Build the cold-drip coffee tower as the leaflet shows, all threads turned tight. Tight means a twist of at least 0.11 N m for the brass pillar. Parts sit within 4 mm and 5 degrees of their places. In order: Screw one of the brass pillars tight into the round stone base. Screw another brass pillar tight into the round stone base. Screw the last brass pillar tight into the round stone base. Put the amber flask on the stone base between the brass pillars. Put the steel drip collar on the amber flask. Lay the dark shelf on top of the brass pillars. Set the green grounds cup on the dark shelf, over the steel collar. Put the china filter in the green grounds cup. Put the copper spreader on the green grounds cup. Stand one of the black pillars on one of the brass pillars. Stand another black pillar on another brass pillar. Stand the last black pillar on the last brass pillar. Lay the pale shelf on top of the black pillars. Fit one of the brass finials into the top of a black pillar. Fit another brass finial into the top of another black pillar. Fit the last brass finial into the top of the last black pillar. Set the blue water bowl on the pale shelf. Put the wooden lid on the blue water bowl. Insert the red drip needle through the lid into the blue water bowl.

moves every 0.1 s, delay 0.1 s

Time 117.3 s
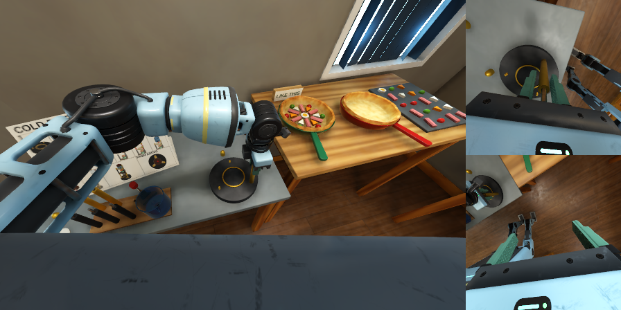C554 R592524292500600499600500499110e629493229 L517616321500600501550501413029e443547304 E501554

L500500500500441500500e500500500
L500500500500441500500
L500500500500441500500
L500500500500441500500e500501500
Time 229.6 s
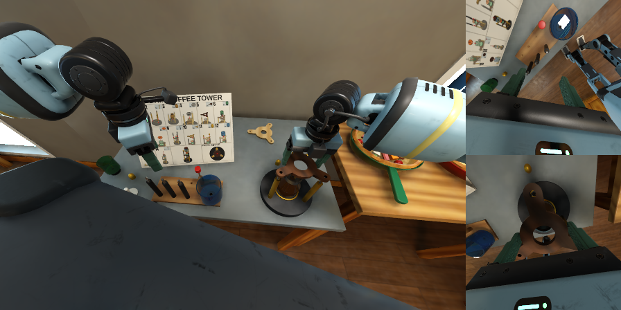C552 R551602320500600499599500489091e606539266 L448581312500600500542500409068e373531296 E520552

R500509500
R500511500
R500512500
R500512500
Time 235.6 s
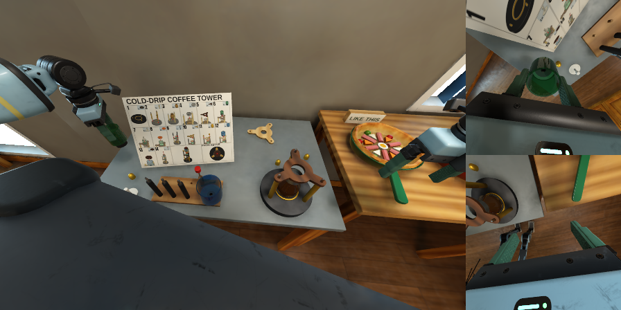C552 R603582298500600499599500489104e633532227 L394594357500600500542500409058e365540286 E520552

L552470519e525481534
L556475518e528482533
L559481516e530484531
L560486513e532486529
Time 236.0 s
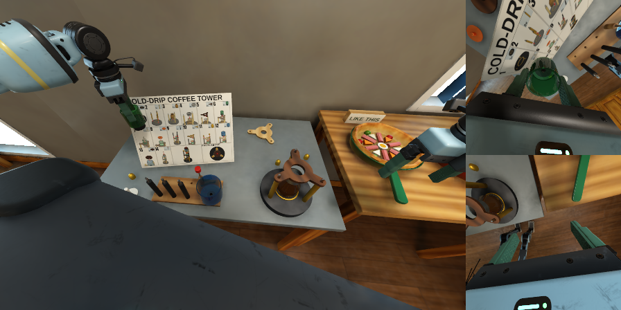C552 R603582298500600499599500489104e633532227 L419583365500600500542500409058e377532301 E520552

L561492509e535489529
L563496505e536489526
L563499501
L563499499
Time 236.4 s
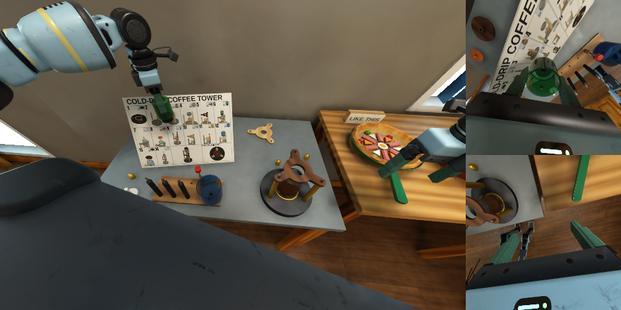C552 R603582298500600499599500489104e633532227 L442581368500600500542500409058e393528312 E520552

L564501496
L563501491e539494516
L561500485e538494513
L560499481e539494511
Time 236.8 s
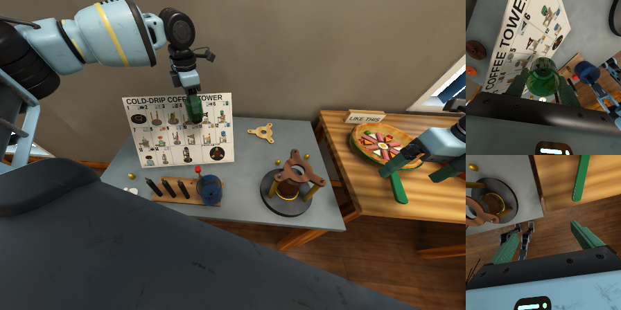C552 R603582298500600499599500489104e633532227 L470581366500600500542500409058e411526320 E520552

L560501479e543495510
L560500479e543496507
L560499478e546497505
L557501475e546499503
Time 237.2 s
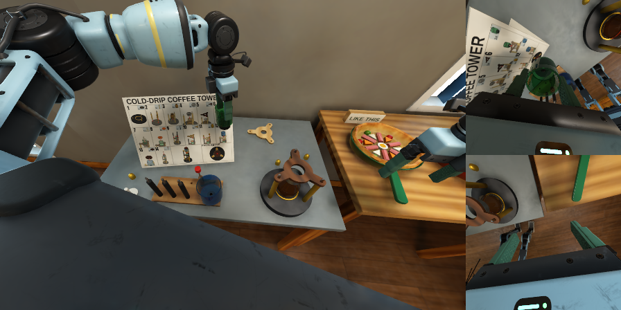C552 R603582298500600499599500489104e633532227 L500581356500600500542500409058e430524324 E520552

L555500470e544498500
L552501465e541497497
L551499461e542495494
L549500460e543497492
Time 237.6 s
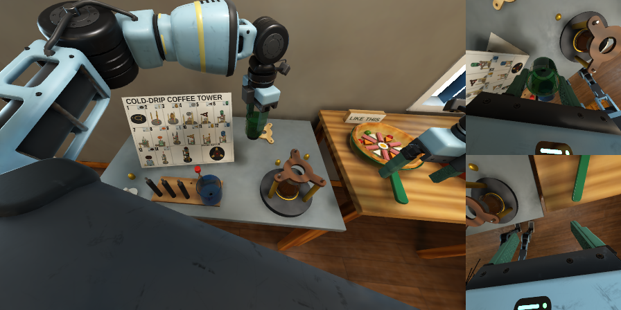C552 R603582297500600499599500489104e633532227 L524581341500600500542500409058e449522323 E520552

L549500460e543498489
L549501460
L546502463
L534510472
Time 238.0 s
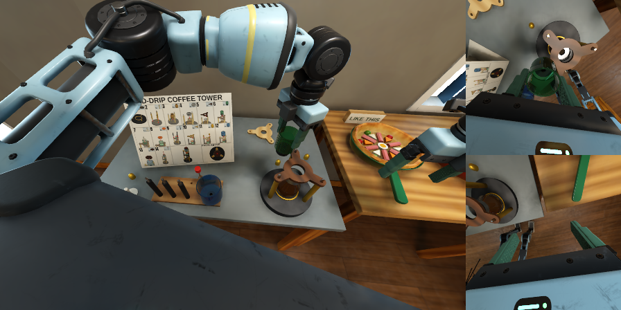C552 R603582298500600499599500489104e633532227 L545582324500600500542500409058e469523317 E520552

L521517483
L509516493
L502510498
L500506500
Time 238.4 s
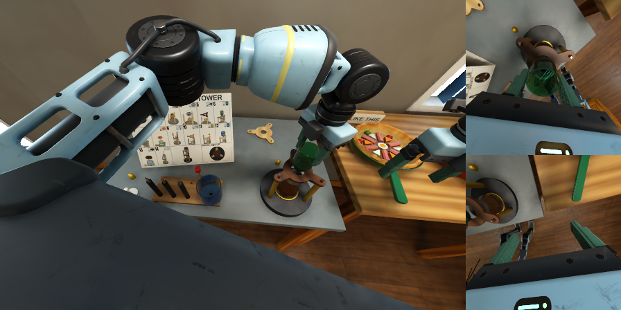C552 R603582298500600499599500489104e633532227 L551588319500600500542500409058e475527315 E520552

L500505500e500500500
L500503500e500497499
Le499499500
hold
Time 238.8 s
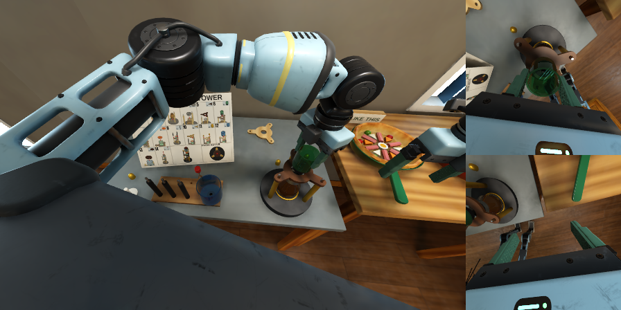C552 R603582298500600499599500489104e633532227 L551589319500600500542500409058e475526315 E520552

L499501501
L500499501
hold
L500501500
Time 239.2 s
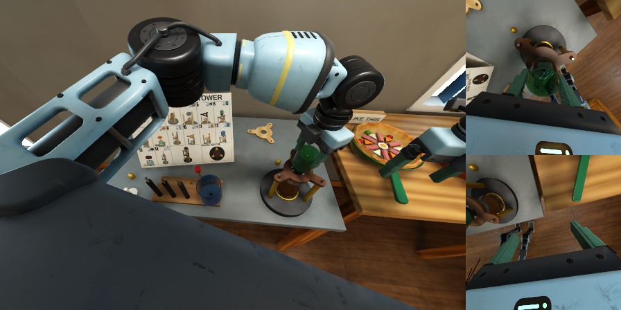C552 R603582297500600499599500489104e633532227 L551589319500600500542500409058e475527315 E520552

hold
L499502501
L499503501
L500505500
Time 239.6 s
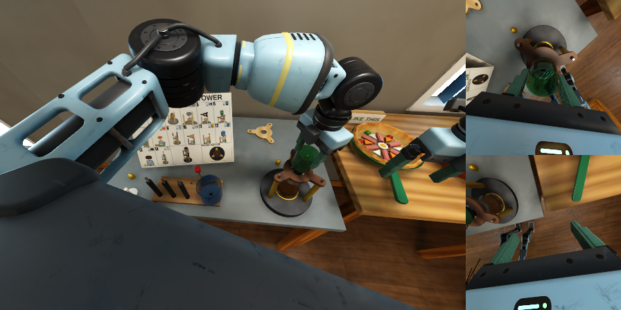C552 R603582297500600499599500489104e633532227 L551591319500600500542500409058e474527315 E520552

L500506500
L500505500
hold
hold
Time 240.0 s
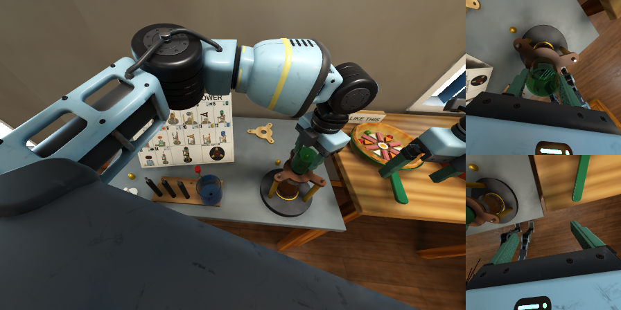C552 R603582297500600499599500489104e633532227 L551592319500600500542500409058e475528315 E520552

hold
L500504499
L500508500
L500509500
L500508500
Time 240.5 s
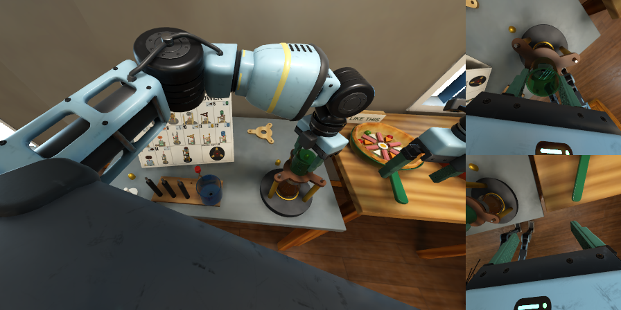C552 R603582297500600499599500489104e633532227 L551595319500600500542500409058e475530316 E520552

hold
L500502500500500500513
hold
hold
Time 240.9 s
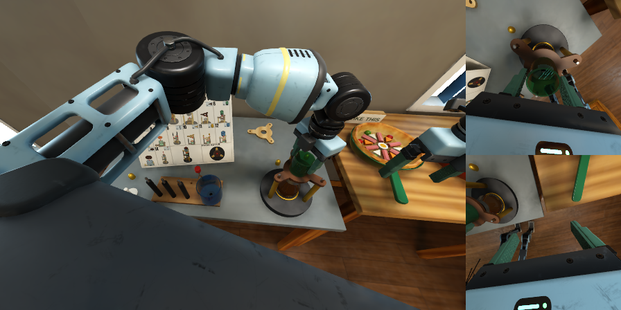C552 R603582297500600499599500489104e633532227 L551596319500600500542500409071e475531316 E520552

hold
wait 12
L500486500
L499473501e497484498
L491468508e491481501
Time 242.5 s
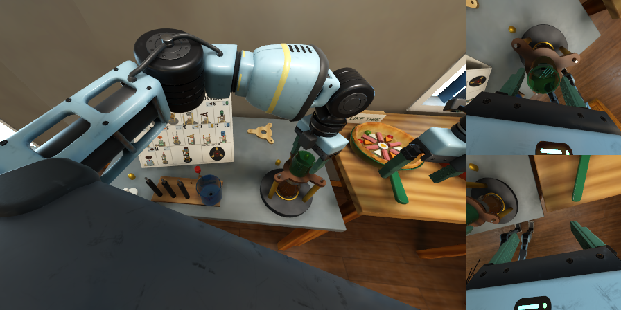C552 R603582298500600499599500489104e633532227 L551591319500600500542500409071e474527315 E520552

L481472516e480485506
L468485527e468492512
L457499535500501500465e459497515
L451508536
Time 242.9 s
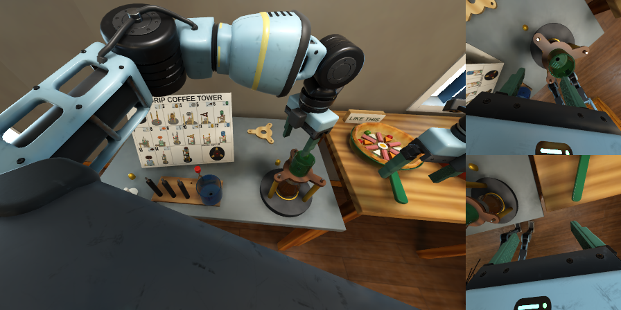C552 R603582297500600499599500489104e633532227 L535584332501600501541500409060e461523320 E520552

L449512533
L449514531
L448515530e454505506
L446516525
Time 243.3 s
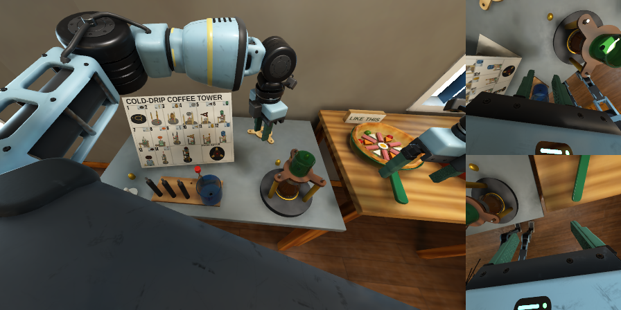C552 R603582297500600499599500489104e633532227 L515590344501600501541500409036e441526324 E520552

L444515520500501500500
L443517516
L442516514e452507494
L443516512e455505491
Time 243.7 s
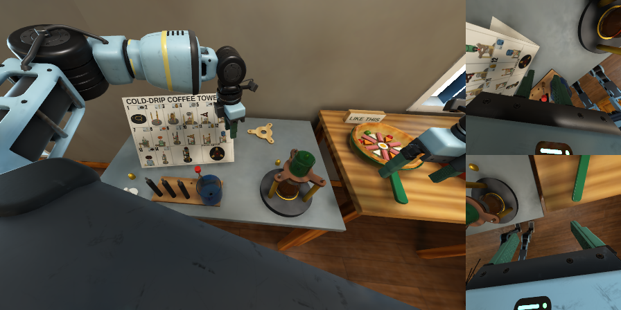C552 R603582298500600499599500489104e633532227 L490597352501600501540500408036e419530323 E520552

L443516510500501501500e455507488
L442517503e453509484
L441517496e452509480
L442516490500501500500e451508475
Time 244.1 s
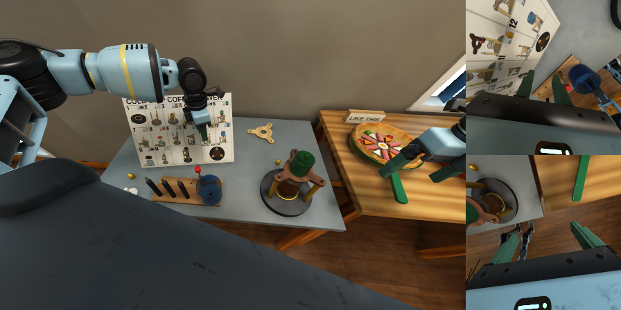C552 R603582298500600499599500489104e633532227 L461605352500600501539501408036e398534316 E520552

L443516486
L444515485
L444517483
L444516478
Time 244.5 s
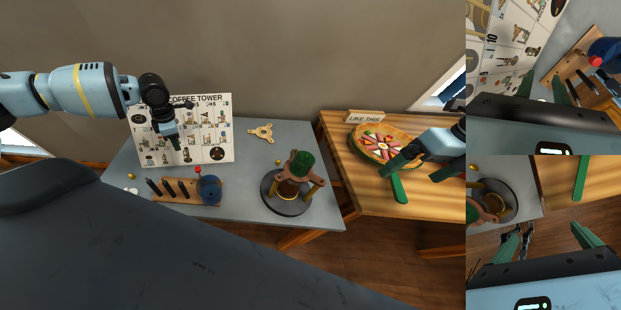C552 R603582298500600499599500489104e633532227 L436613345500600501538501408036e378539302 E520552

L447515473500501500500
L450514468
L452514465
L453514465
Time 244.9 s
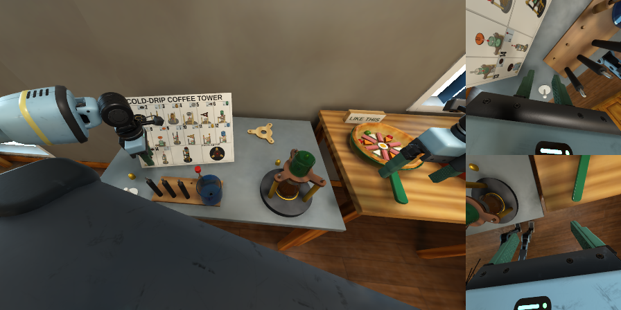C552 R603582298500600499599500489104e633532227 L414619330501600501538501407036e362544281 E520552

L452514465
Re500501500 L456516467499501500500e483510447
L462520471e489509456
L477524483e494504477
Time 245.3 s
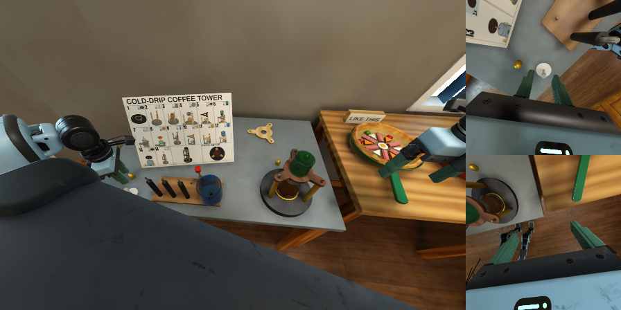C552 R603582297500600499599500489104e633532227 L396627317501600500537500407036e354548258 E520552

L491524493500500501500e499499498
L498515500e501499506
Re500496498 L500505501e501501502
hold
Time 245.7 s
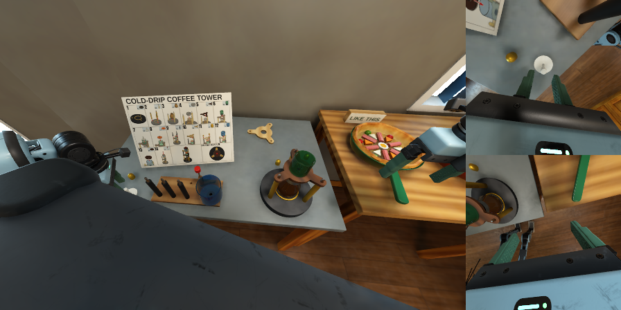C552 R603582298500600499599500489104e633532227 L395632316500600501537501407036e354548257 E520552

hold
L500509499
L501516500
L501518501
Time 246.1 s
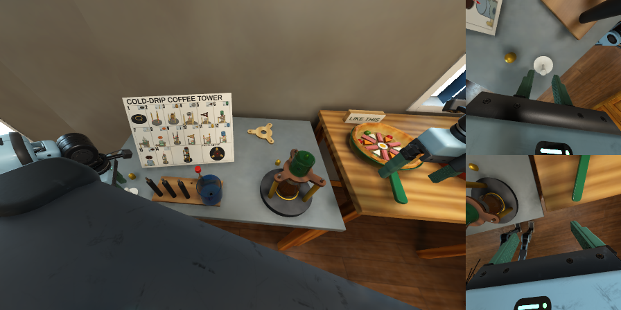C552 R603582298500600499599500489104e633532227 L395636316500600500537500407036e355548259 E520552

L500517500
L500510500e501497508
Le500496504
hold
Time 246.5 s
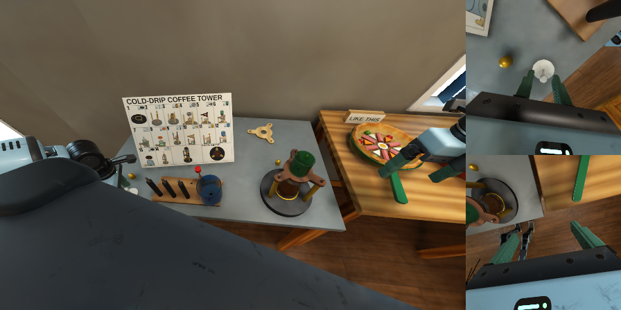C552 R603582298500600499599500489104e633532227 L395640316500600500537500407036e355547263 E520552

L500500500500500500475
hold
hold
hold
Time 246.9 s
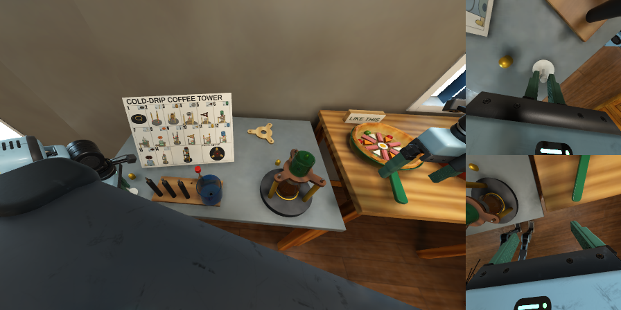C552 R603582298500600499599500489104e633532227 L395640316500600500537500407013e355547263 E520552

L500499500500500500497
hold
hold
hold
L501489501500500500497
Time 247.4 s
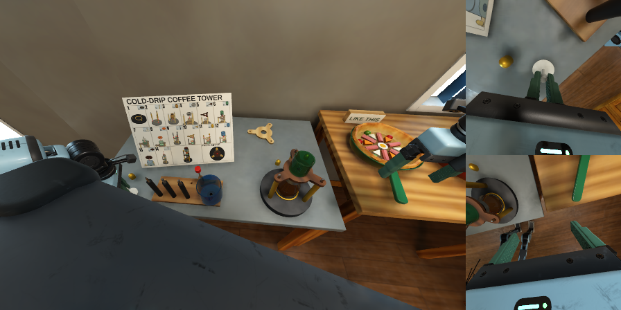C552 R603582298500600499599500489104e633532227 L395640316500600500537500407013e355547263 E520552

L504478502500500500497
L511476507500500500497
L519479515500500500497
L531481524500500500497
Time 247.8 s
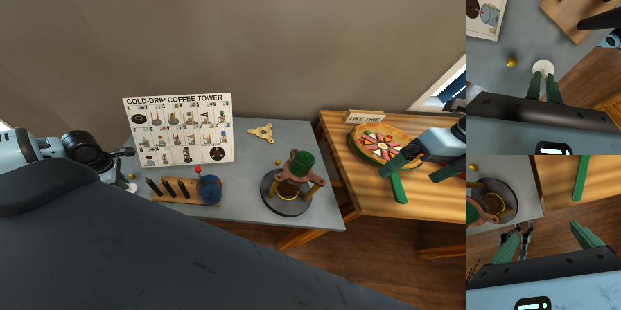C552 R603582298500600499599500489104e633532227 L402630321500600501537501407013e356546264 E520552

L541482531500500500497
L545482534499500500497
L547482534499500500497
L548481534500500500497e529490549
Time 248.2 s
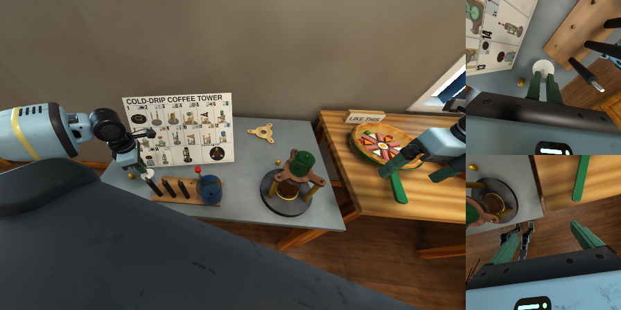C552 R603582298500600499599500489104e633532227 L422622336500600500537500407013e364544285 E520552

L548481533501500500497
L550480529501500500497
L553480522500500499497
L554479518500500499497
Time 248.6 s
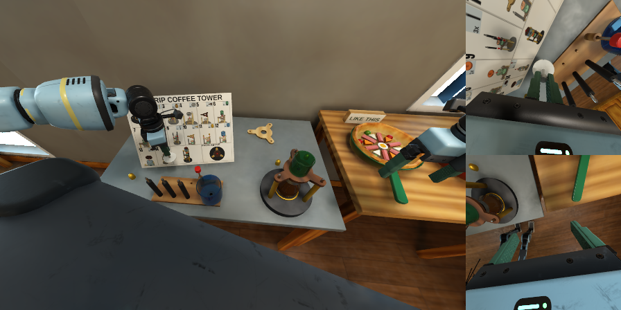C552 R603582298500600499599500489104e633532227 L441614347500600500537500407013e380540304 E520552

L555478515500500500497e542488532
L556478514500500500497e544487529
L556478513501500500497e545489525
L555478507501500500497e545490521
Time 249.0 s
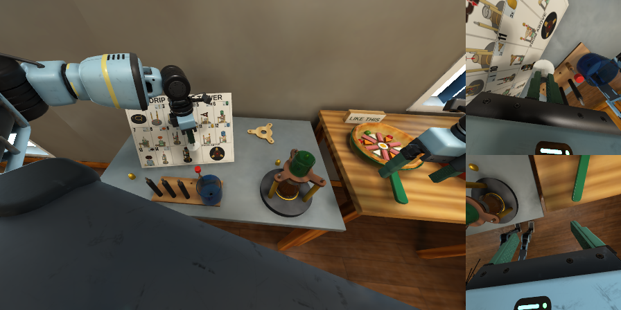C552 R603582298500600499599500489104e633532227 L468603354500600500537500407013e399535317 E520552

L556477500500500500505e545489517
L556478494e546488514
L556478490e545487510
L555479487e545489507
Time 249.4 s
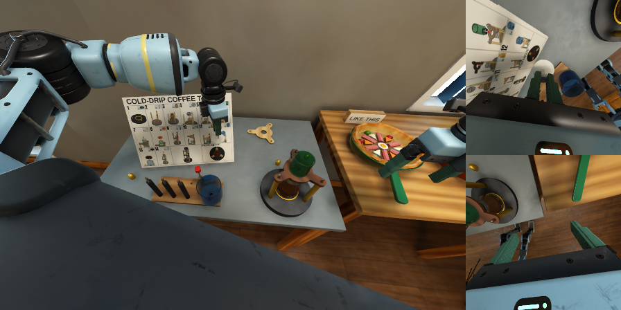C552 R603582297500600499599500489104e633532227 L490595351500600500537500407013e419530323 E520552

L556478486e547488504
L555480484e547490501
L554478480e547490498
L551480475e545489495
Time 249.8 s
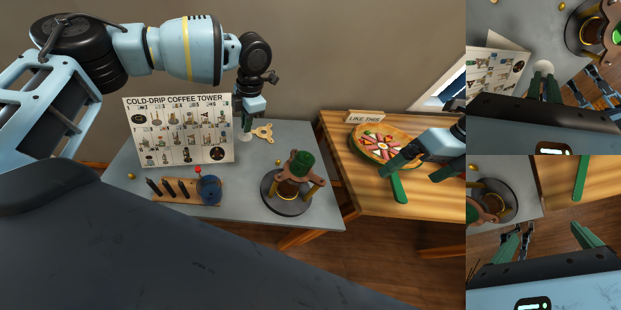C552 R603582298500600499599500489104e633532227 L515585345500600500537500407013e440525324 E520552

L550481470e544489492
L549481469e544490489
L549481467e544491486
L547483465e543491483
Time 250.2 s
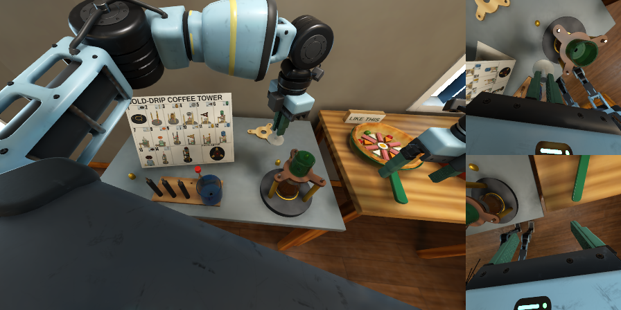C552 R603582298500600499599500489104e633532227 L537577331500600500537500407013e460521320 E520552

L543488465
L531499474
L517513485
L506514495
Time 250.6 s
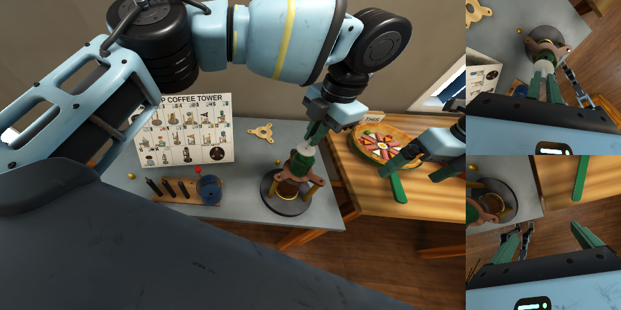C552 R603582298500600499599500489104e633532227 L551576320500600500537500407013e474521314 E520552

L501509500
L500507501
L500506500
L500504500
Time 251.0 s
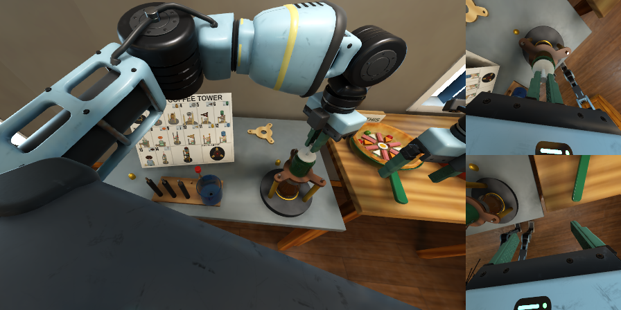C552 R603582298500600499599500489104e633532227 L551580319500600500537500407013e474523314 E520552

hold
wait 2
L500500500
L500502500
L500503500
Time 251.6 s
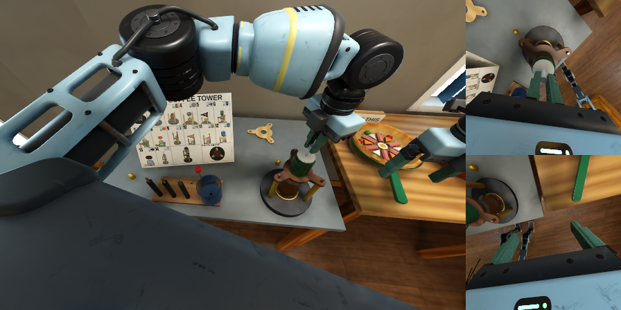C552 R603582298500600499599500489104e633532227 L551580319500600500537500407013e474523315 E520552

L500504500
L500505500
L500506500
hold
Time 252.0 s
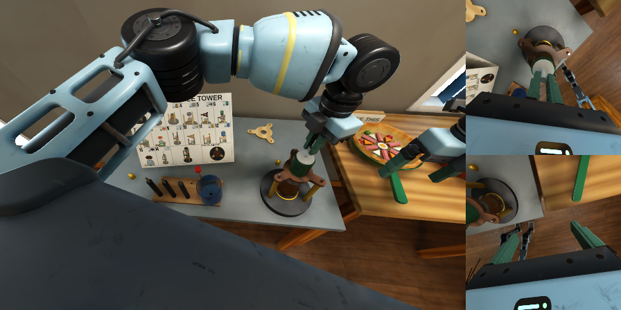C552 R603582298500600499599500489104e633532227 L551583319500600500537500407013e474524315 E520552

hold
hold
L500506500
L500513500
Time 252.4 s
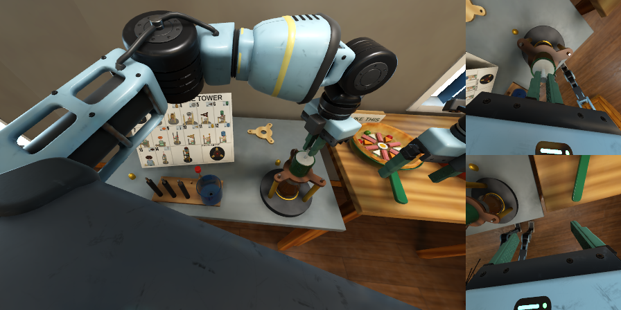C552 R603582298500600499599500489104e633532227 L551583319500600500537500407013e474525315 E520552

L500518500e500506501
L500519500e500506501
L500518500e500507501
L500517500
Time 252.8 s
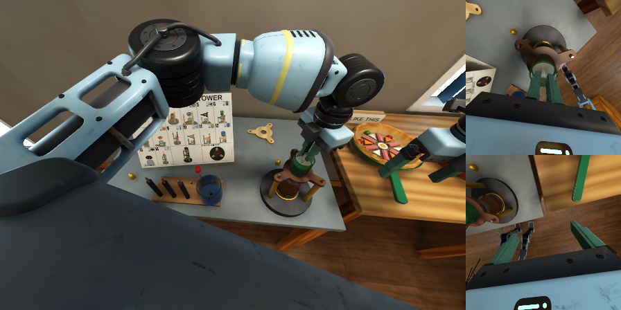C552 R603582298500600499599500489104e633532227 L551592319500600500537500407013e475528316 E520552

L500513500
L500509500
L500504500
L500502499500500500510
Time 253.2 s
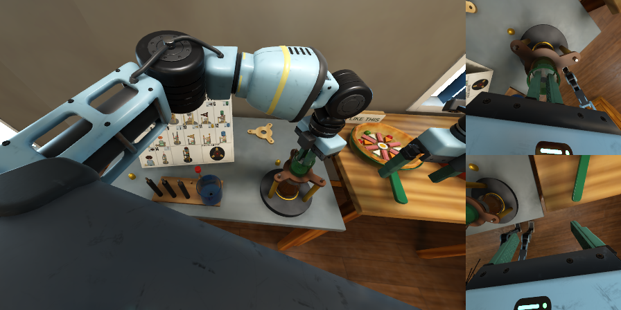C552 R603582298500600499599500489104e633532227 L551596320500600500537500407013e475531316 E520552

L500500499500500500507
L500500500
hold
hold
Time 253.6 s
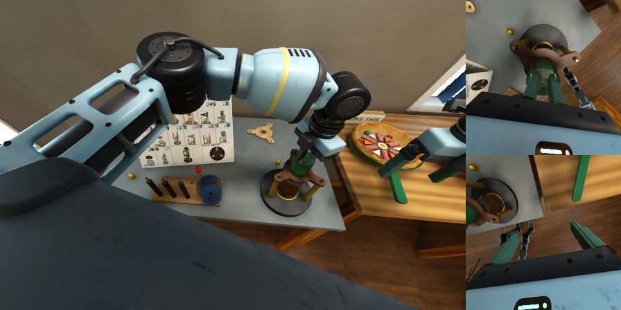C552 R603582298500600499599500489104e633532227 L551596319500600500537500407020e475531316 E520552

hold
L500486500
L498473500
L487470503
L473476506
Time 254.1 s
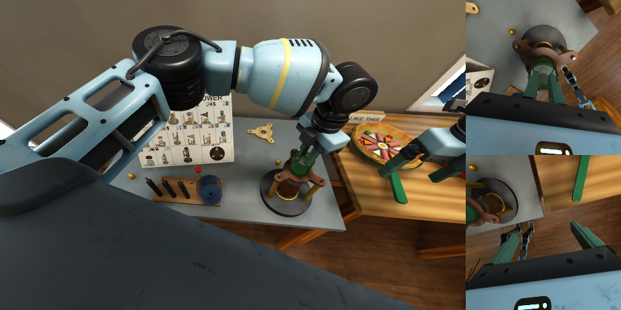C552 R603582298500600499599500489104e633532227 L549587320500600500537500407020e472526317 E520552

L457491509e457487514
L444506511500500500516
R500500500 L439513512
L439514512
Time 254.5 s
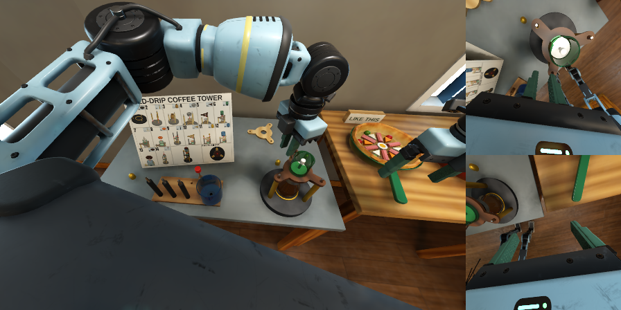C552 R603583298500600499599500489104e633532227 L527587324501600501537500407036e450524323 E520552

L439513512e441504506
L439513512e441504501
L439513512e442507497
L439512513e443507492
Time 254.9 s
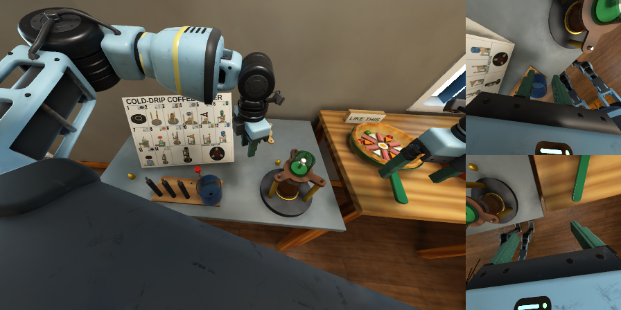C552 R603582297500600499599500489104e633532227 L503592328501600501537500407036e423526323 E520552

L439513513e445509488
L440512512e445508483
L439515511499501501500e447511480
L440513513e449510476
